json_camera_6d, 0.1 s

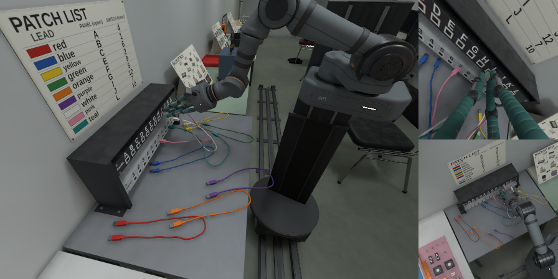R -165 -113 768, -86 25 45, -47 -75 -47, 16. Base. Camera 576, -1 -77 -63
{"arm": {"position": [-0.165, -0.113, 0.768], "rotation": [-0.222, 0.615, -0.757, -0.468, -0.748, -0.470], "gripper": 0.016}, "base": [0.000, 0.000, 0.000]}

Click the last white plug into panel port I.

{"arm": {"position": [-0.176, -0.116, 0.770], "rotation": [-0.221, 0.616, -0.756, -0.458, -0.750, -0.477], "gripper": 0.000}, "base": [0.000, 0.000, 0.000]}
